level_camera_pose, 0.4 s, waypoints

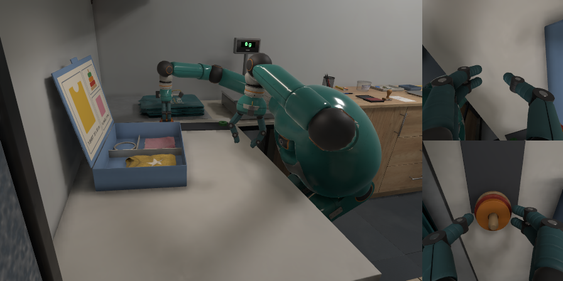R -200 435 1240, 0 100 0, 19 0 -98, 63, tips 0 -41 145, 12 40 146, -12 39 146. L 124 342 791, -8 100 -3, -97 -7 23, 35, tips 0 27 145, 12 -26 146, -12 -26 146. Base. Camera 1243, 2 40 92, 100 -4 0
R450609560500600500519500402063t500500500i500500500m500500500 L531586448492600497403493523035t500500500i500500500m500500500 B500500500

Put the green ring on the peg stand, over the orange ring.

R452607561500600499519499402065t500499500i500501500m500501500 L531586448492600497403493522036t500501500
